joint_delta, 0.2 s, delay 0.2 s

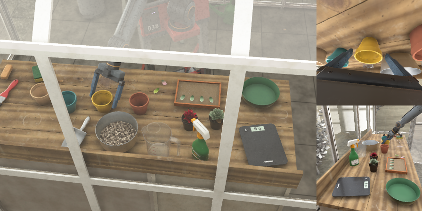R joints 57 21 110 1 13 -1, 440 -583 61, 33 -50 -81, 84 54 1, 128. Torso joints 567. Camera 1729 -769 1522, -60 22 -77, 38 92 -4

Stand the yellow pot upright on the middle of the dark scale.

R500530486501483499500
